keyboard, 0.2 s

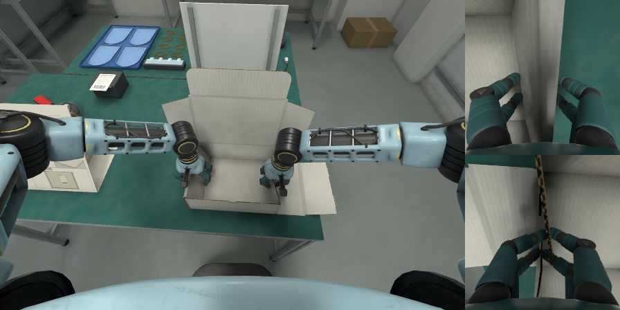R 137 614 296, 0 100 7, -100 0 0, 0, tips 18 2 126, 19 16 132, -19 4 127, -19 -10 130. L -132 631 316, -2 100 -1, -100 -2 8, 48, tips 19 24 131, 19 -40 131, -19 -41 131, -19 23 131. Base. Head 0 57. Camera 659, 0 84 54, 100 0 0

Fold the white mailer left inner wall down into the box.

L> d1 w1 x37 thumb 0 -12 -5 index 0 25 -6 middle 0 26 -7 ring 0 -18 -8
